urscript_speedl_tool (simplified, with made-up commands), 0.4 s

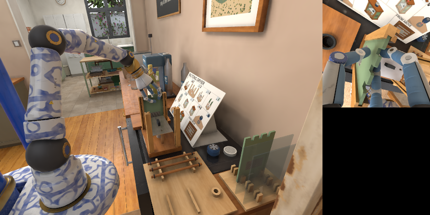R -49 337 807, 49 87 3, 21 -8 -98, 20, tips 0 -21 146, 14 8 146, -14 9 146. Base. Camera 539, -3 44 90, 100 6 0

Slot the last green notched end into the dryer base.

speedl(in_tool([0.000, 0.000, 0.000, 0.00, 0.00, 0.00]), a=5)
rq_move(217)
set_thumb([0.000, 0.008, 0.001])
set_index([0.000, 0.000, 0.000])
set_middle([0.000, 0.000, 0.000])
set_base([0.000, 0.000, 0.000])
